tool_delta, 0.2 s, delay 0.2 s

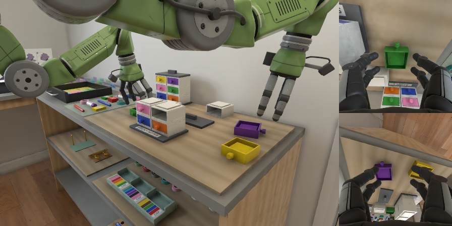R 261 164 518, -18 98 10, -48 0 -88, 72, tips 18 -44 147, 18 43 147, -18 43 147, -18 -43 147. L -126 207 771, 14 98 15, -75 0 67, 75, tips 18 46 146, 18 -46 147, -18 -45 147, -18 46 147. Base. Camera 275, -1 32 95, 100 2 0

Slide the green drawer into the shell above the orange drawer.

R500500500500500500501t500500500i500500500m500500500r500500500 L500501511500500500501t500500500i500501500r500500500
